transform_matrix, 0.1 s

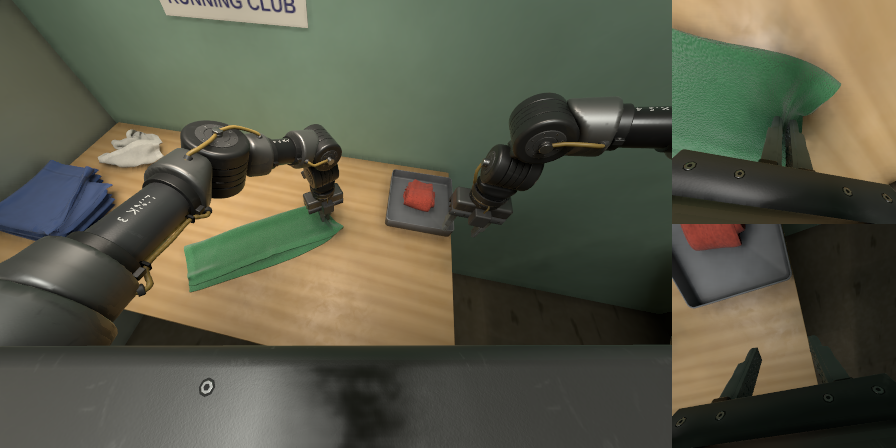R 440 -312 1013, 0 0 -100, -26 -97 0, 60. L 575 35 869, 0 -1 -100, 40 -92 1, 6. Base. Head 0 57. Camera 119 -1 1534, 54 0 -84, 0 -100 0
right matrix: 0.965 -0.261 0.003 0.440 -0.261 -0.965 0.001 -0.312 0.003 -0.002 -1.000 1.013; gripper: 0.060
left matrix: 0.917 0.398 -0.002 0.575 0.398 -0.917 -0.007 0.035 -0.004 0.006 -1.000 0.869; gripper: 0.006
base: 0.000 0.000 0.000
head: -0.002 0.999

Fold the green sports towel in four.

right matrix: 0.965 -0.261 0.002 0.441 -0.261 -0.965 0.001 -0.312 0.002 -0.001 -1.000 1.013
left matrix: 0.914 0.406 -0.002 0.575 0.406 -0.914 0.001 0.037 -0.001 -0.002 -1.000 0.866; gripper: 0.007
